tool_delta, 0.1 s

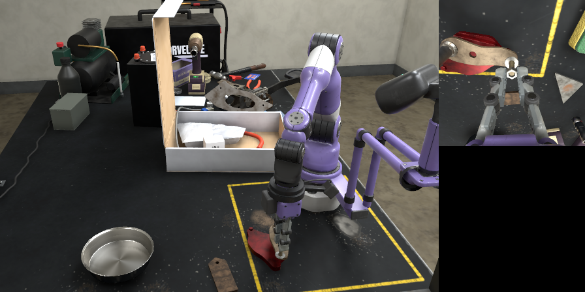R 125 574 653, 0 100 0, 24 0 -97, 13. Camera 658, 0 48 88, 100 0 0

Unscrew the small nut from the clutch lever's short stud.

R500500500500500538508
